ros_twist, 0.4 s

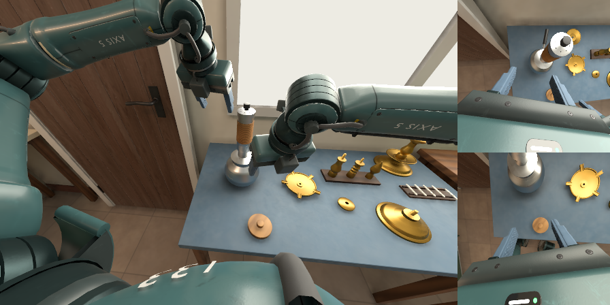R 393 24 268, 30 17 -94, 47 -88 -1, 69. L 479 191 377, 48 -1 -88, -3 -100 0, 69. Base. Camera 109 28 548, 72 25 -65, 33 -95 0

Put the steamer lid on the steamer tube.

right_twist: {linear: {x: 0.000, y: 0.000, z: 0.000}, angular: {x: 0.00, y: 0.00, z: 0.00}}
right_gripper: {position: 0.069}
left_twist: {linear: {x: -0.071, y: 0.046, z: -0.025}, angular: {x: 0.00, y: 0.00, z: 0.00}}
left_gripper: {position: 0.070}
cmd_vel: {linear: {x: 0.000, y: 0.000}, angular: {z: 0.000}}
